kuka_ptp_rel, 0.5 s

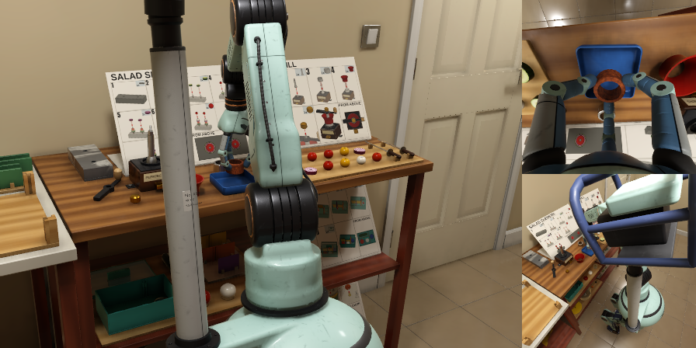R joints 20 14 100 4 56 -76, 432 -156 71, 0 -1 -100, 57 82 0, 43, tips 0 -29 146, 26 15 146, -26 15 146. Torso joints 192. Base. Camera -824 517 600, 80 -48 -37, -50 -86 4

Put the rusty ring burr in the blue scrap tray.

PTP_REL {A1 -0.03, A2 2.48, A3 2.41, A4 0.25, A5 -4.86, A6 -0.92}
GRIP(28.1)
SET_thumb({thumb_x 0.0, thumb_y -1.2, thumb_z 0.0})
SET_index({index_x 1.6, index_y 1.6, index_z 0.4})
SET_middle({middle_x -1.5, middle_y 1.1, middle_z 0.5})
